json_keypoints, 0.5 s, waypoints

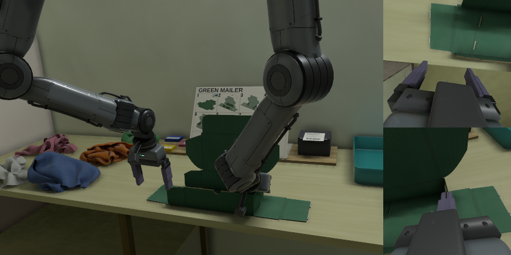R 335 -141 55, 85 -1 -53, -1 -100 0, 2. L 221 155 90, 17 -1 -99, -9 -100 0, 94. Base. Camera -650 -366 525, 88 39 -26, 38 -92 -8
{"right": {"points": [233.5, -140.5, 119.1, 335.2, -130.5, 55.3, 335.0, -152.2, 55.2]}, "left": {"points": [200.5, 156.5, 208.7, 215.7, 98.5, 90.1, 225.4, 212.1, 90.6]}, "base": [0.0, 0.0, 0.000]}

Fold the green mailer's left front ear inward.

{"right": {"points": [232.4, -141.2, 113.8, 330.8, -131.9, 45.0, 330.6, -152.0, 45.0]}, "left": {"points": [194.7, 161.4, 167.8, 214.6, 104.2, 49.5, 215.7, 218.2, 49.6]}, "base": [-0.1, 0.1, 0.000]}
